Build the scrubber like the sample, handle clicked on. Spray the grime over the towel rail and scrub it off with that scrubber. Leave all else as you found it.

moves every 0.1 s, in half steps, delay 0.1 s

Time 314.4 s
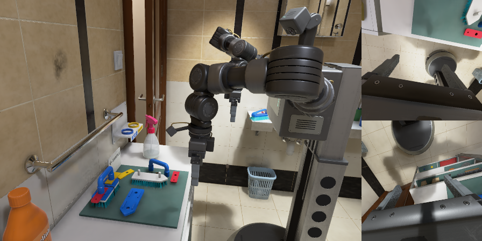C519 R559582507500600500482500402110e549497566 L513598411500600500519500598110e555514369

hold
B505500505
B518500516
B533501529
L492506498 B542501537
B541501535
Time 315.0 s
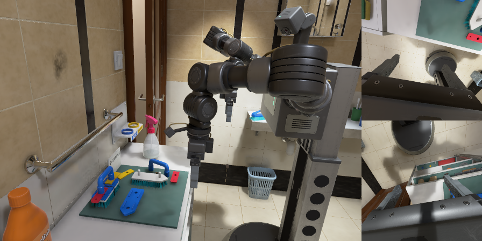C519 R548582503500600500489500401110e533497561 L509598404500600500511500599110e554514365

B531501526
B514500513
L512490503
hold
hold
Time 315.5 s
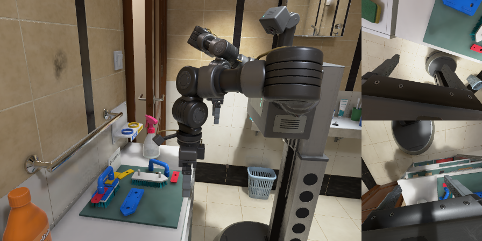C519 R540582500500600500494500400110e523497557 L507597399500600500507500600110e552514363

R494502500 L494504500
hold
hold
hold
hold
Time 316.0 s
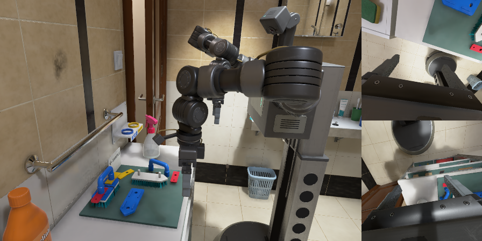C519 R540582500500600500494500400110e523497557 L506598399500600500507500600110e552514363

hold
hold
L482510509500516500460
L467520520500534500500
L448532531500554500500
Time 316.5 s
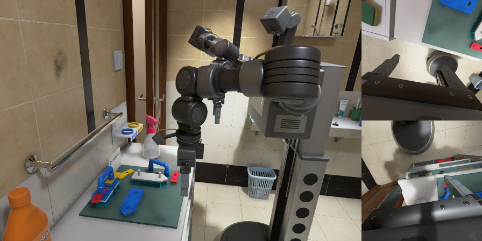C519 R540582500500600500494500400110e523497557 L503600400500600500518500598099e549513365

L432542538500568500500
L422548542500576500500e425518552
L420550544500580500500e423524558
L420550544502582502500e427536558
L420548546502580502500e431536562
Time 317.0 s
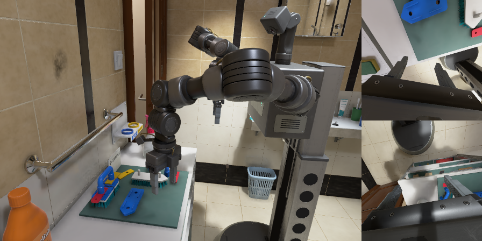C519 R540582500500600500494500400110e523497557 L484612411501600500574499567070e530518379

L420548544500580502500e433542566
L418550544500582502500e436542571
L422548544500578502500e442542573
L428544540500572502500e448540575
L444534531500556502500e461532562
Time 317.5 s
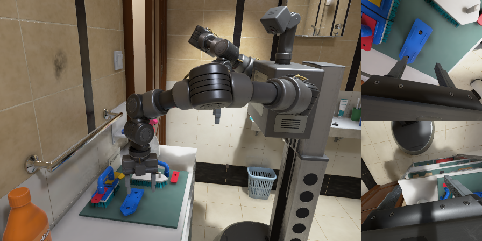C519 R540582500500600500494500400110e523497557 L466623421501600500599499511070e517526393

L461522522500540502500e474524545
L479510511500522502500e487520523
L492504502e496518504
Le500508498
L500500498500500500500
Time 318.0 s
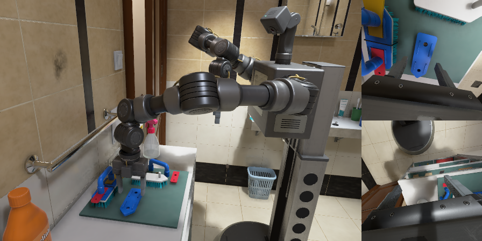C519 R540582500500600500494500400110e523497557 L459627425500600500599500486070e511533403

hold
hold
hold
hold
L500518500
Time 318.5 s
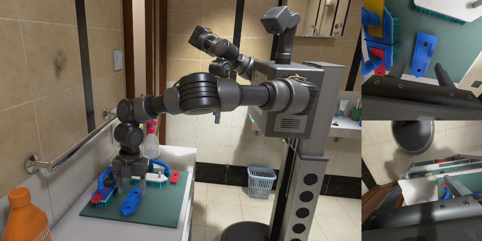C519 R540582500500600500494500400110e523497557 L459627425500600500599500486070e511533403

L500536500
L500544500
L500538500
L500524500
hold
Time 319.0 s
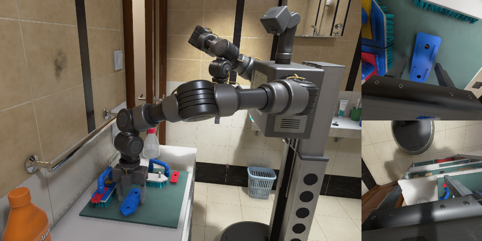C519 R540582500500600500494500400110e523497557 L459636425501600500599499486070e510539404

L500500500
L500500500500500500471
L500500500
hold
hold
hold
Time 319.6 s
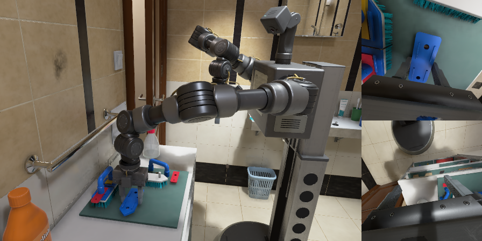C519 R540582500500600500494500400110e523497557 L458636425501600500599500486051e510539404

hold
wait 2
L502478506500492500500
L505456512500482500500
L507434526500464500500
L512428537500450500500
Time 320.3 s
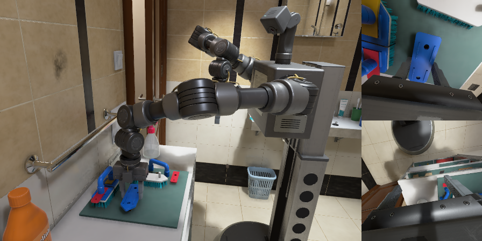C519 R540582500500600500494500400110e523497557 L459629427500600500600500499051e510535403

L512440539498448500500
L512462535500454498500
L510478534500450498500e497484512
L512486535500442500500e497478514
L514492543500434500500e495488516
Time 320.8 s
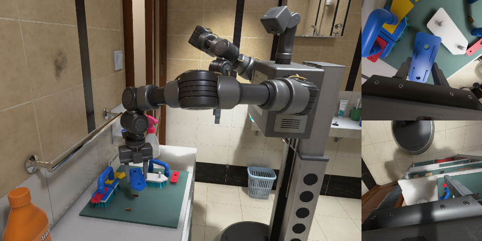C519 R540582500500600500494500400110e523497557 L462619436500600500590500544051e510530405

L517496551500428500500e493492520
L517502555500422500500e491504520
L515506553500422500500e489502527
L517514551500426498500e489506527
L514514547500432500500e491508522
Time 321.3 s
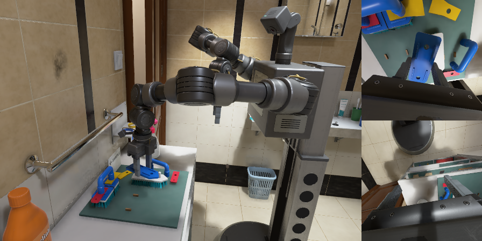C519 R540582500500600500494500400110e523497557 L466620448500600500550500587051e509529409

L512514539500446500500e493512516
L509510528502460500500
L505506514502478500500
hold
L500500500500498500500
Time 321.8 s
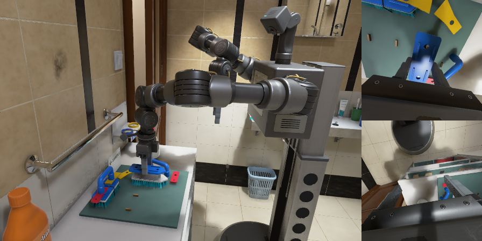C519 R540582500500600500494500400110e523497557 L468622455500600501516499599051e507532413

hold
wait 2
L502500504
L506500506
L508502508498500500500
L508502508
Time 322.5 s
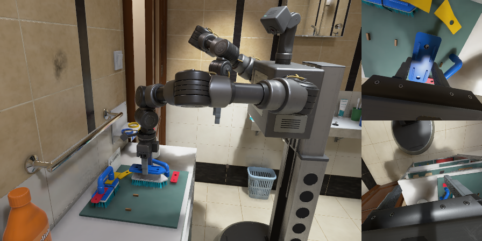C519 R540582500500600500494500400110e523497557 L469622456500600500515500599051e507532414

L508502508
L506502506
L504506504
L502510502
L500512500
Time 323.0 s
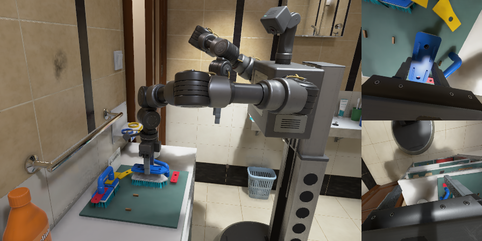C519 R540582500500600500494500400110e523497557 L470624458500600500515500599051e506533414

L500512500
L500510500
L500510500
L500510500
L500512500
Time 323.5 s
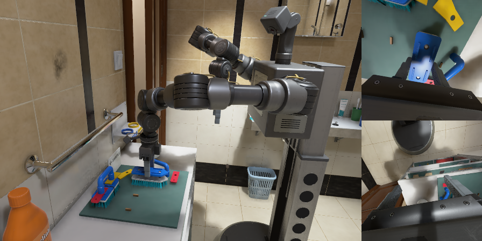C519 R540582500500600500494500400110e523497557 L470627457500600500515500599051e506535414

L500512500
L502512500
L502510500
L500510500
L500506500
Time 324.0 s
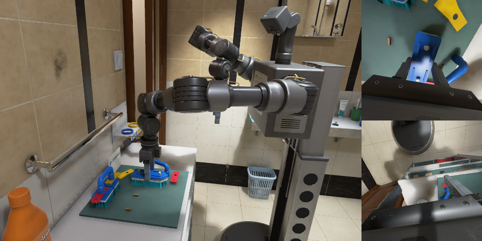C519 R540582500500600500494500400110e523497557 L470629457500600500515500599051e506537415

hold
hold
hold
L500500500500500500514
hold
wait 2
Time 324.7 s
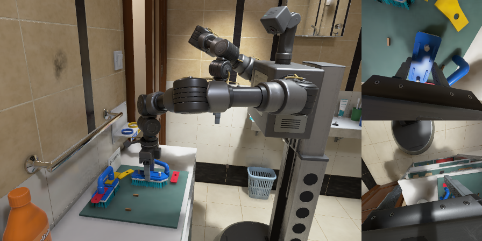C519 R540582500500600500494500400110e523497557 L470630457500600500515500599055e506537415

hold
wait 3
L502478502
L506456504500500500535
L524438509e508446492
L551436515e511438487
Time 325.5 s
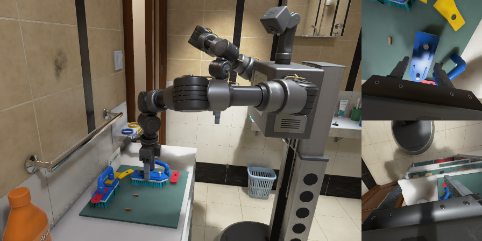C519 R540582500500600500494500400110e523497557 L471625458500600500515500599065e507532413

L575454524500498500500e513450481
L590484527
L587520526
L569544522
L549552515
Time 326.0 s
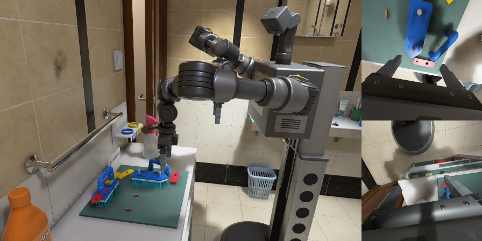C519 R540582500500600500494500400110e523497557 L490620464500600500514500599100e508529411

L531542510
L516524505
hold
L502502500
hold
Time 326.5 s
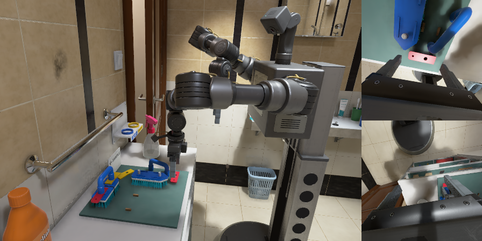C519 R540582500500600500494500400110e523497557 L496627466500600500514500599100e507533412

hold
hold
L500518500
L500536500
L500544500
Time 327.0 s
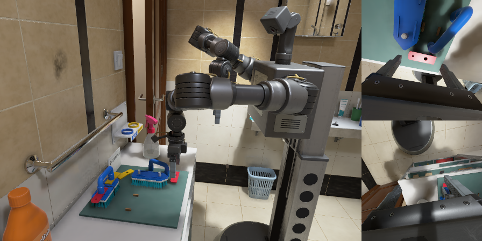C519 R540582500500600500494500400110e523497557 L496630465500600500514500599100e507536412

L500538500
L500524500
hold
hold
L502498500500500500471
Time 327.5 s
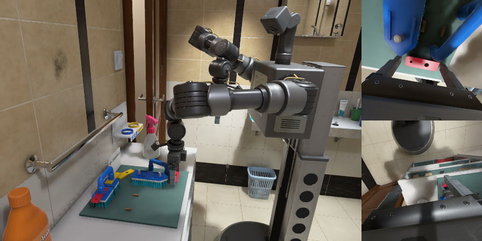C519 R540582500500600500494500400110e523497557 L496636465500600500514500599100e507540412

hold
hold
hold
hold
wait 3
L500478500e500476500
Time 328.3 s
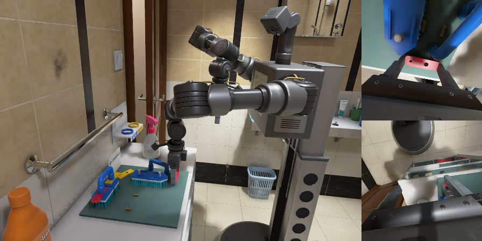C519 R540582500500600500494500400110e523497557 L496636465500600500514500599081e507540412

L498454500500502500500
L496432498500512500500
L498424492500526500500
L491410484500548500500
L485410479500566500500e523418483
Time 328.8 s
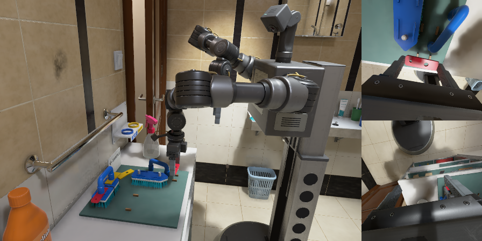C519 R540582500500600500494500400110e522497557 L495624465500600500523500597082e508530411

L473428479500576500500e522418497
L463458482500578500500e514446505
L443498489500578500500e497490516
L426534494500578500500e483526525
L412554495500578500500e476536541
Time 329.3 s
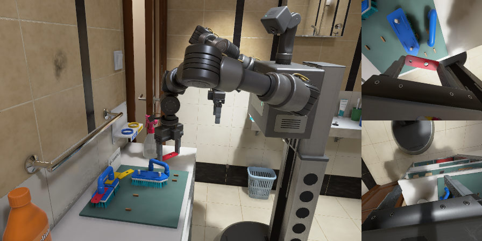C519 R540582500500600500494500400110e523497557 L487610460500600500576500565081e511516410

L406554497500580500500
L404544499500578502500
L406528499500572504500
L424516498500554504500
L444508499500538502500e490522537
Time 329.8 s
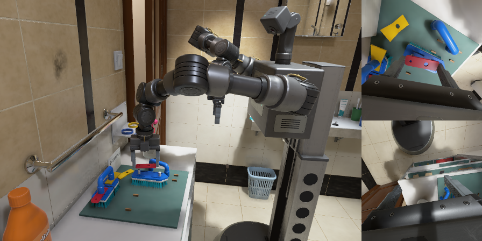C519 R540582500500600500494500400110e523497557 L464621459501600500600499503081e506524423

L470504500500522500500e493522520
L488504499e496518506
hold
hold
hold
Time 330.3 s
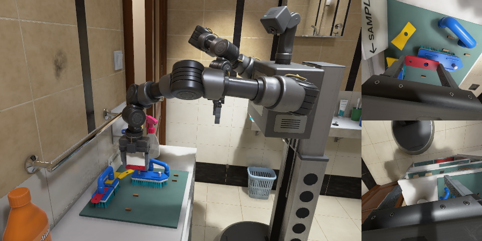C519 R540582500500600500494500400110e523497557 L456622459500600500599500485081e504528428

hold
L500502502500500502500
L502504502500502502500
L502508502
L500510500
L500510500
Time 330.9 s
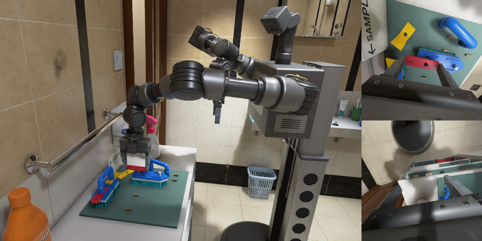C519 R540582500500600500494500400110e523497557 L457624459500600500599500484081e504528427

L500508500
L500508500
L500510500
L500510500
L500510500
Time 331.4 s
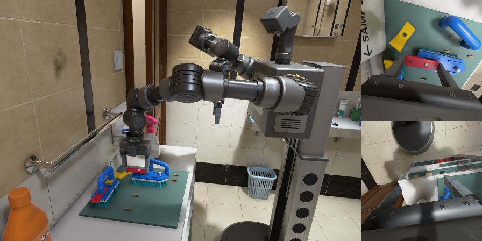C519 R540582500500600500494500400110e523497557 L456626459500600500599500484081e504531428

L500510500
L502510500
hold
hold
hold
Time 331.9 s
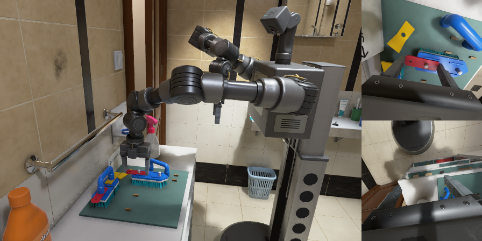C519 R540582500500600500494500400110e523497557 L457628459500600500599500484081e504532428

L500500500500500500514
hold
hold
hold
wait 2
L500476502
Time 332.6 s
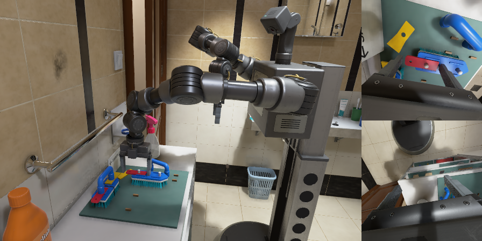C519 R540582500500600500494500400110e523497557 L457628459500600500599500484095e503532428

L500452502
L502440504
L508450506498502500500
L521476515492514502500
L526504529484528503460
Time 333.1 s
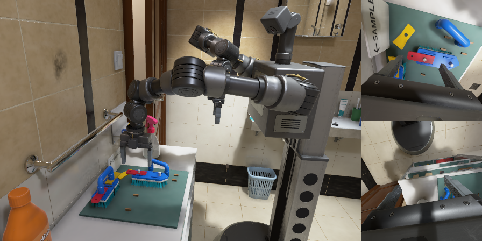C519 R540582500500600500494500400110e523497557 L458617461499600498598501481095e505524427

L516528545476540505460
L495538558472546509460
L468542570473548513460
L447540567475546513467e500546618
L445528553483534511500e503554594
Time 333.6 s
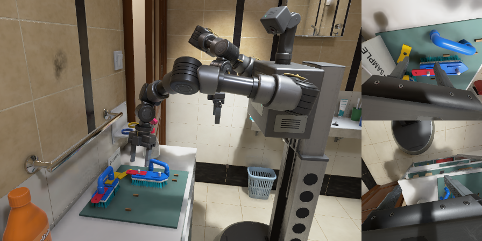C519 R540582500500600500494500400110e523497557 L456625473488597481586500448057e503527446

L456518534488522509500e505548566
L473508515494510506500
L488504505
hold
L500500500
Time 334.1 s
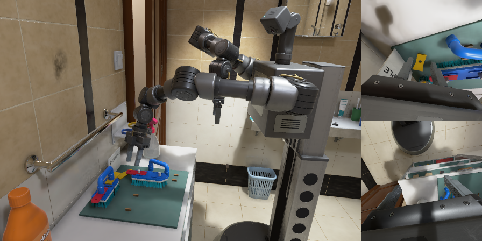C519 R540582500500600500494500400110e523497557 L448629480480595475578500437045e504536461

hold
hold
L496518494502502500500
L493534490
L491544486
L491538490e498542500
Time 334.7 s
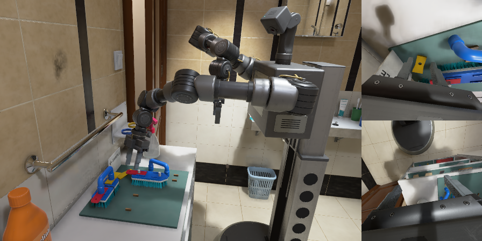C519 R540582500500600500494500400110e523497557 L447634478480595476577501436045e504541460

L496524494
hold
L500500500500500500500
L500500500500500500471
hold
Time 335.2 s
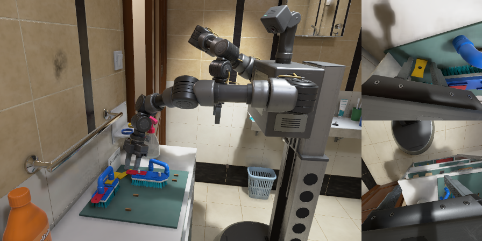C519 R540582500500600500494500400110e522497557 L447637477480595476577500436045e504544460

hold
hold
hold
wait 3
L500478500
L502454500500498500500
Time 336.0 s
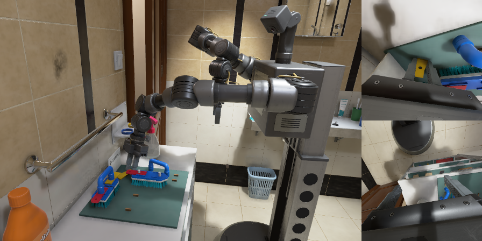C519 R540582500500600500494500400110e522497557 L447637477480595476577500436026e504543460

L512434499500490500500
L524430499500480498500
L532434494500472498500
L536448492500470498500e503454488
L530468490500472500500e502468498
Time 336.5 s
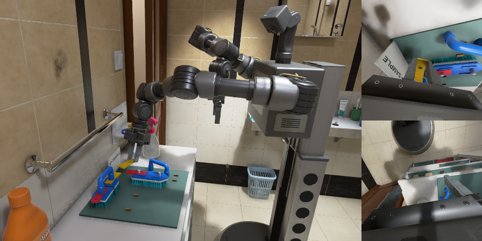C519 R540582500500600500494500400110e523497557 L451621477484595474585501448026e504532456

L521482489498474500500e502482504
L515492489500472498500e502490508
L511496489500470498500e505490510
L511496487500468500500
L513498487500468500500
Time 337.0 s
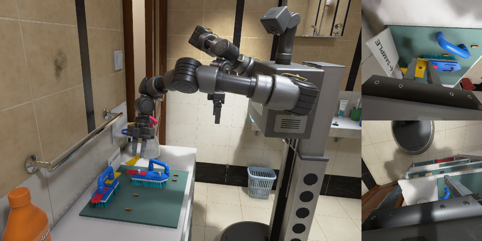C519 R540582500500600500494500400110e523498557 L456618474491595471596500471026e504528457

L515500483500466500500e500496502
L513500483500464500500
L513500481500464500500
L515504481500464500500e498504498
L515502481500466500500e500496496
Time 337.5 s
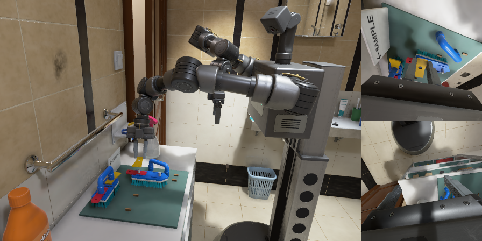C519 R540582500500600500494500400110e523497557 L460618470500595470600500502026e504528456

L513500483500466500500e500496498
L515502483500464500500e500498492
L513502483500464500500e498502494
L515504483500466498500e499498490
L515502483500466498500e499496488
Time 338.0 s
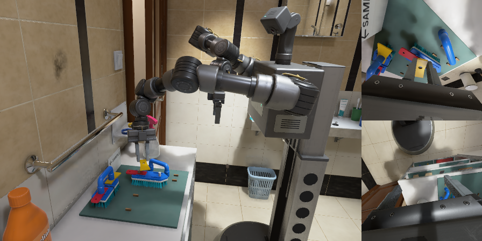C519 R540582500500600500494500400110e523497557 L463618466510595471595500532026e504528455

L515504485500464500500
L513502485500464500500
L515504487500464500500
L515502487500466500500e499494480
L515504487500466500500
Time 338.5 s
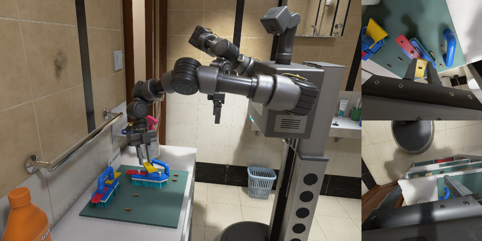C519 R540582500500600500494500400110e523497557 L467619462518595476580500560026e503528450

L515502489500466500500
L516504491500464500500e499500476
L514502491500464500500e499498480
L514502491500464500500e499500476
L516502491500464500500e498504470
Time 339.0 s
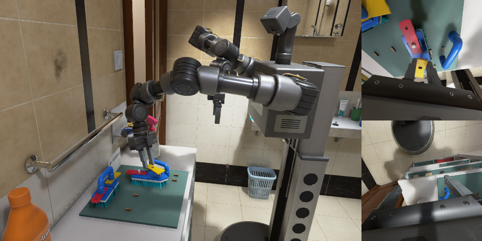C519 R540582500500600500494500400110e523497557 L470620459524595481560500580026e503528445

L516504491500466500500e500500468
L514504491500466500500e502494466
L514504491502466500500
L514502493500468500500
L512504493500472500500
